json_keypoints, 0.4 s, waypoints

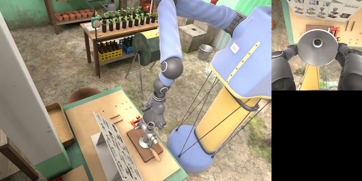R 744 200 1185, -1 2 -100, 29 -96 -3, 99, tips 0 -64 177, 15 58 178, -15 58 178. Base. Camera 1043 678 1964, -24 -65 -72, -96 25 9
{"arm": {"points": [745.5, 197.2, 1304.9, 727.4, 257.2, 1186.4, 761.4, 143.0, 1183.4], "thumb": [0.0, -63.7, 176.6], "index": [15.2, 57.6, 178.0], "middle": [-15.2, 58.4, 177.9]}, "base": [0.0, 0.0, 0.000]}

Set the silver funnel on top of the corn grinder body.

{"arm": {"points": [744.5, 193.9, 1288.8, 729.4, 246.8, 1170.7, 758.4, 149.5, 1167.1], "thumb": [0.0, -53.3, 177.4], "index": [15.2, 49.6, 178.0], "middle": [-15.2, 48.5, 177.9]}, "base": [0.1, -0.3, 0.000]}
